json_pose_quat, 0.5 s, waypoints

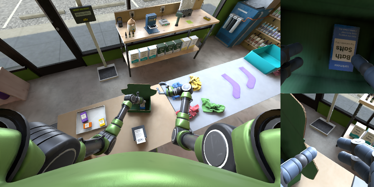R 584 -173 1084, 68 62 -39, 73 -58 35, 29, tips 0 -24 145, 12 22 146, -12 23 146. L 510 13 901, 29 1 -96, 3 -100 0, 70, tips 0 44 145, 12 -43 147, -12 -43 146. Base. Head 0 60. Camera 101 -2 1805, 49 0 -87, 0 -100 0
{"right": {"position": [0.584, -0.173, 1.084], "rotation": [0.094, -0.704, -0.446, -0.545], "gripper": 0.029, "thumb": [0.000, -0.024, 0.145], "index": [0.012, 0.022, 0.146], "middle": [-0.012, 0.023, 0.146]}, "left": {"position": [0.510, 0.013, 0.901], "rotation": [0.004, -0.989, -0.012, -0.145], "gripper": 0.070, "thumb": [0.000, 0.044, 0.145], "index": [0.012, -0.043, 0.147], "middle": [-0.012, -0.043, 0.146]}, "base": [0.000, 0.000, 0.000], "head": [0.002, 1.051]}

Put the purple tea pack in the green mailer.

{"right": {"position": [0.583, -0.172, 1.084]}, "left": {"position": [0.465, 0.205, 0.925], "rotation": [0.024, -0.981, -0.089, -0.168]}}
